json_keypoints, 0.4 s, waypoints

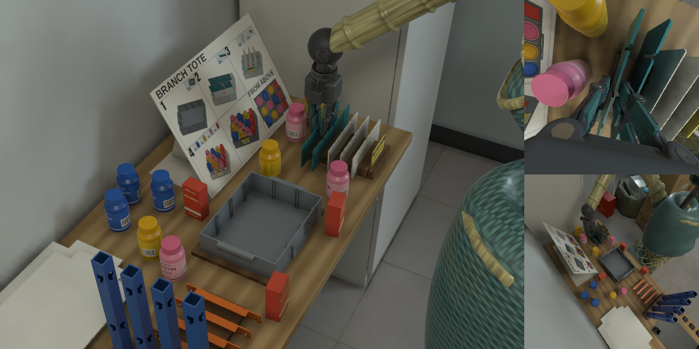R 730 15 73, 1 0 -100, -83 -55 -1, 18. Base. Camera -461 813 1187, 66 -34 -67, -47 -88 -1
{"arm": {"points": [728.6, 15.2, 193.1, 745.2, 25.7, 73.3, 713.9, 5.0, 73.0]}, "base": [0.0, 0.0, 0.000]}

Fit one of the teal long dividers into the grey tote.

{"arm": {"points": [728.4, 14.9, 187.7, 737.9, 20.7, 67.8, 721.2, 9.7, 67.6]}}
